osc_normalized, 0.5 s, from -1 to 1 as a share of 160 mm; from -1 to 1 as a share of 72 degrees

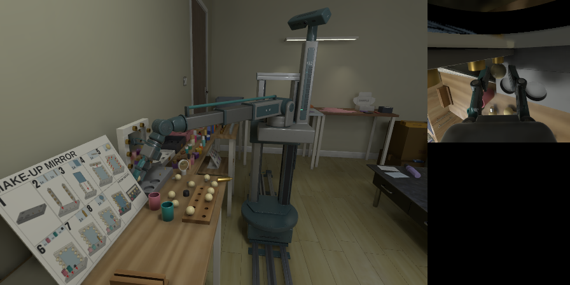R 812 -630 80, 47 -32 -82, -87 0 -50, 37. Base. Camera 1605 -189 492, -94 -15 -29, -16 99 1

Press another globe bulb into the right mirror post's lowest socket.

[-0.305, 0.243, 0.072, 0.031, 0.112, 0.030, 0.18, 0.000, 0.000, 0.000]
